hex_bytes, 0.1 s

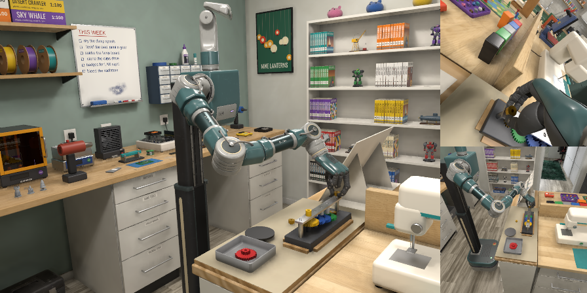R 383 434 1225, -1 100 1, 73 1 -68, 12, tips 14 33 124, 24 60 125, 6 60 125, -10 43 56, -22 42 50. Base. Camera 550, -1 20 98, 100 5 0

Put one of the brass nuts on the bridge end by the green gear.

80080080080A7FDA7EFF7800800800800800800800800800800800800800800800800800800
